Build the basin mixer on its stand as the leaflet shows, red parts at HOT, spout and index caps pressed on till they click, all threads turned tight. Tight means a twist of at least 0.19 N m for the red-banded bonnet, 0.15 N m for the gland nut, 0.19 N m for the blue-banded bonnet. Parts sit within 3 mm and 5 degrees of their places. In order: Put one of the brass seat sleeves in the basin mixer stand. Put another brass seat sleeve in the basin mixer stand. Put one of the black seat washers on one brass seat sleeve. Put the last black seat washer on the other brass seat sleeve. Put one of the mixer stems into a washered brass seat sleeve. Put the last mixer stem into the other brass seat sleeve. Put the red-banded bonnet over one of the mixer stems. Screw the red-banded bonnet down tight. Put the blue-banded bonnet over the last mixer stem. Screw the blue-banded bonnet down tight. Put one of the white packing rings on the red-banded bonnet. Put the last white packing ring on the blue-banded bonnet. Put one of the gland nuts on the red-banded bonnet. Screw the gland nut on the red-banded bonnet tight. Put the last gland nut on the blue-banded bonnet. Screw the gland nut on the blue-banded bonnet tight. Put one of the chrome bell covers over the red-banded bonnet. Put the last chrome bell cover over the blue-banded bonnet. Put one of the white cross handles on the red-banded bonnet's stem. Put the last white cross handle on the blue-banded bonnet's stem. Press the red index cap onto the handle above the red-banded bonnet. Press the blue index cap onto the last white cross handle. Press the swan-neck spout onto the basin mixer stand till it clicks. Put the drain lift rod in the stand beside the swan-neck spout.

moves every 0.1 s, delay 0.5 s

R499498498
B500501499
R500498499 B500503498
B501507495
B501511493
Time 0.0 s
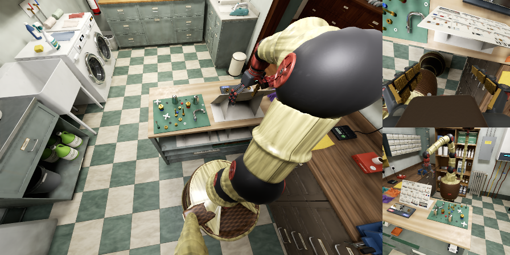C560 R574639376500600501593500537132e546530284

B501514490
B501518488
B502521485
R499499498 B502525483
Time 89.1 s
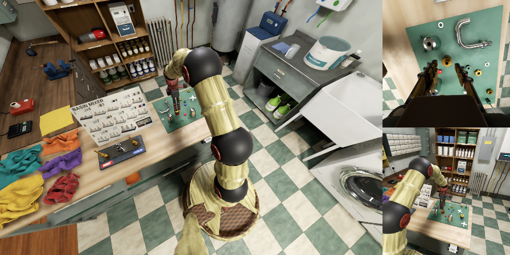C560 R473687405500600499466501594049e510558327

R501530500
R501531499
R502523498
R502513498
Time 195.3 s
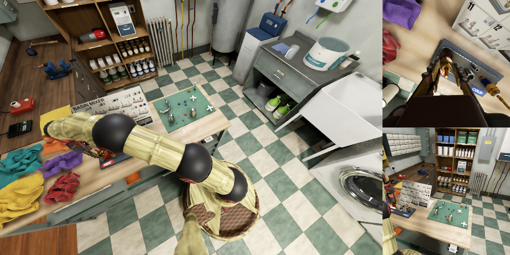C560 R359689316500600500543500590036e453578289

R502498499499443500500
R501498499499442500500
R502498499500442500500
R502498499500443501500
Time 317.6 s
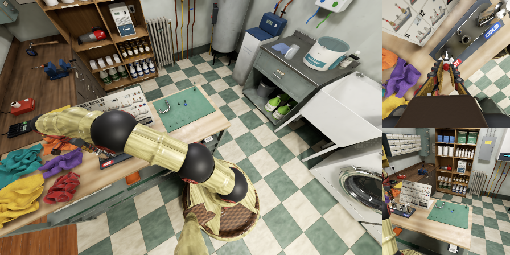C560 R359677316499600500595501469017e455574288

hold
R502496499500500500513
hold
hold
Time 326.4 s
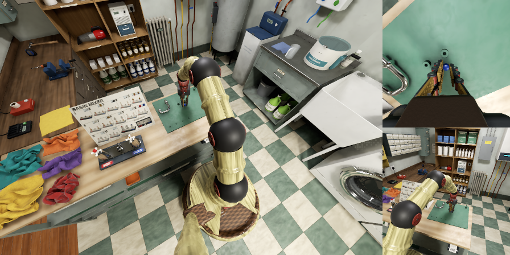C560 R487706425499600500600501497017e514575345

R461477456
R461477456499500500500
R461477456
R461478456
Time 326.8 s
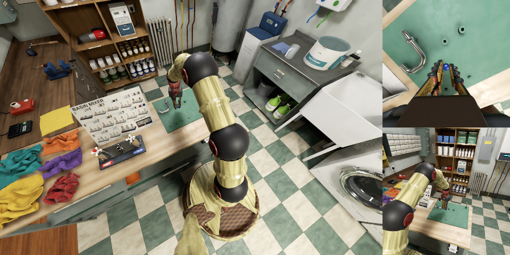C560 R473695410499600501600501498017e509565334

R461479455
R461480455
R460481455
R460482455
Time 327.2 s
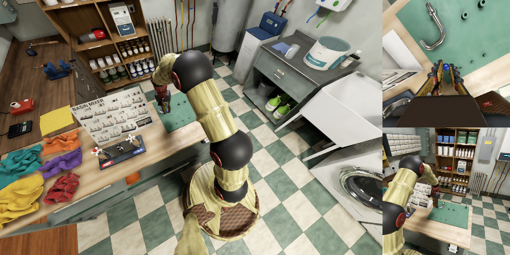C560 R455685392500600501600500498017e503556321

R459483455
R459484455
R459486455
R462489457
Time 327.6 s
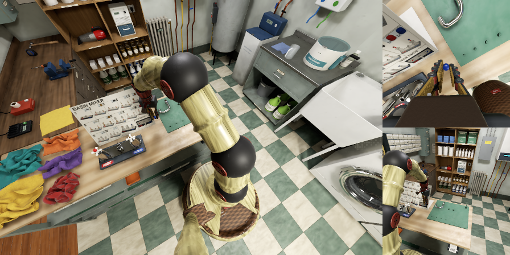C560 R437677372500600501600500498017e498551309

R466492460
R474494471
R485496482
R494498492
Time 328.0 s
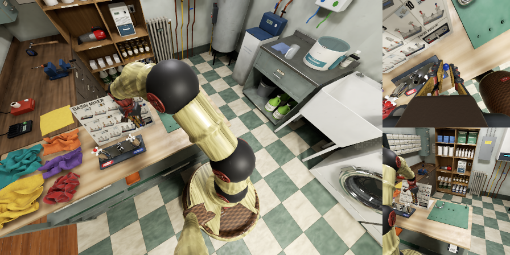C560 R419670353500600501600500498017e493548299

hold
hold
hold
R502506499
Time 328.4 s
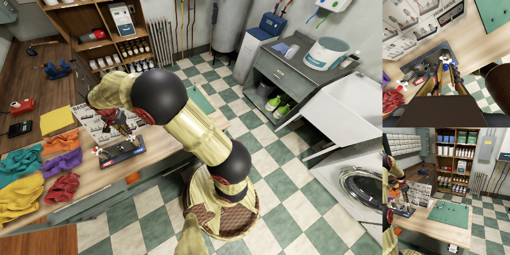C560 R406668339500600501600500498017e488549294

R502513498
R502514498
R501510499
R502507499
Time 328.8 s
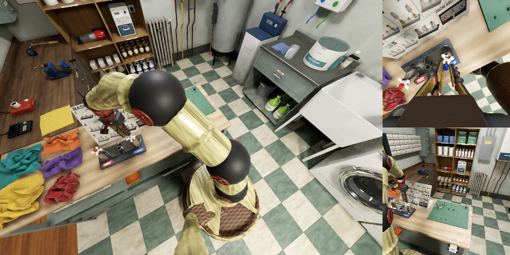C560 R405668338499600500600501498017e486549293

R502506499
R502505500
R502505500
R501503499
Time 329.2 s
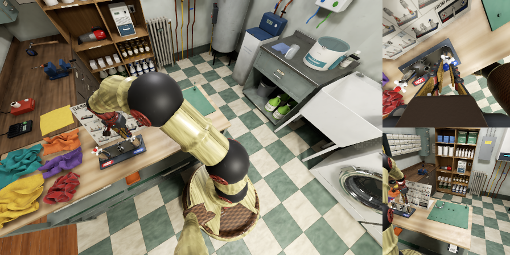C560 R405673337499600500600501498017e485551293

hold
hold
R502502499
R502504499
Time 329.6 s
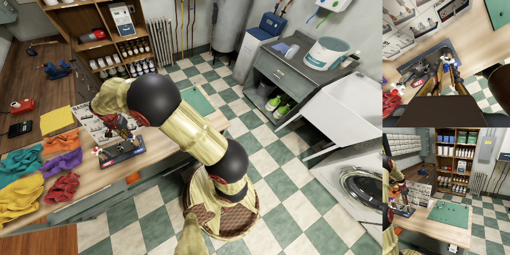C560 R405676337499600500600501498017e484552294

R502507499
R502509499
R502509499
hold
hold
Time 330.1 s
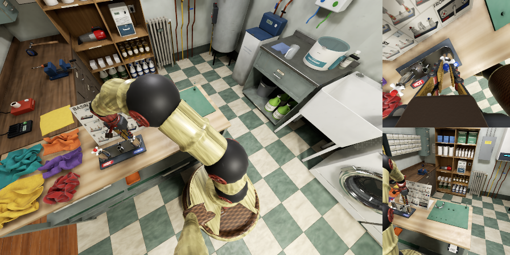C560 R404677337499600500600501498017e483552294

R502505498
R502501498
R502498498
R502496498500500500500
